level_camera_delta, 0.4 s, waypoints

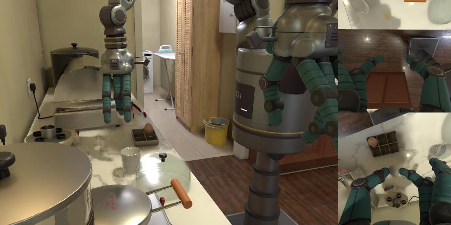R -188 322 1103, 5 100 1, 1 1 -100, 31, tips 0 -32 231, 37 125 232, 0 27 234, -37 126 232. L 260 201 570, 0 100 0, -29 0 96, 75, tips 0 53 232, 37 -164 206, 0 -50 235, -37 -164 206. Camera 1400, 0 30 95, 100 0 0

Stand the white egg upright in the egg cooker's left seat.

R387501488499505502485t500511497i500500500m500486495r500498501 L501500500500500500501t500500501i500499500m500499500r500499500
